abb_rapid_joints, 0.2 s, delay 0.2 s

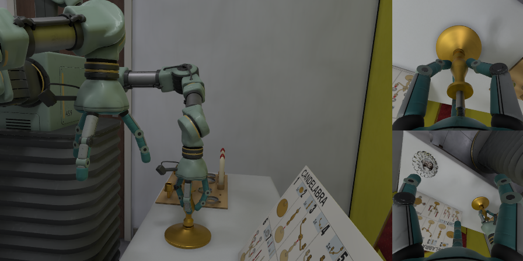R joints 101 72 -79 133 -119 130 107, 329 -330 309, 0 0 -100, 0 100 0, 142, tips 0 -82 147, 71 41 147, -71 41 147. L joints 96 2 -119 89 -102 72 -154, 469 -42 98, 0 0 -100, -79 61 0, 28, tips 0 27 146, 17 -12 147, -15 -11 147. Torso joints 365. Base. Camera 551 -845 464, -9 98 -17, 99 10 4
T_ROB_R: MoveAbsJ [101.5,71.6,-78.8,132.8,-119.2,130.2,106.6], vmax, fine, tool0;
T_ROB_R: g_MoveTo 142.1;
T_ROB_R: Set_thumb [0.0,-81.8,146.7];
T_ROB_R: Set_index [70.7,40.8,146.7];
T_ROB_R: Set_middle [-70.7,40.8,146.7];
T_ROB_L: MoveAbsJ [96.5,1.8,-119.1,88.8,-102.5,72.1,-153.8], vmax, fine, tool0;
T_ROB_L: g_MoveTo 28.4;
T_ROB_L: Set_thumb [0.0,27.2,145.9];
T_ROB_L: Set_index [16.8,-11.8,147.1];
T_ROB_L: Set_middle [-15.2,-11.1,147.0];
Set_torso [364.5];
Set_base [0.0,0.0,0.0];

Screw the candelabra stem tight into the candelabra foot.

T_ROB_R: MoveAbsJ [101.5,71.6,-78.9,132.6,-119.3,130.2,106.4], vmax, fine, tool0;
T_ROB_L: MoveAbsJ [94.7,2.8,-116.4,88.9,-105.3,75.3,-127.8], vmax, fine, tool0;
T_ROB_L: g_MoveTo 43.3;
T_ROB_L: Set_thumb [0.0,32.1,145.9];
T_ROB_L: Set_index [26.6,-16.3,146.4];
T_ROB_L: Set_middle [-26.5,-15.6,146.1];
Set_base [0.2,0.0,0.0];
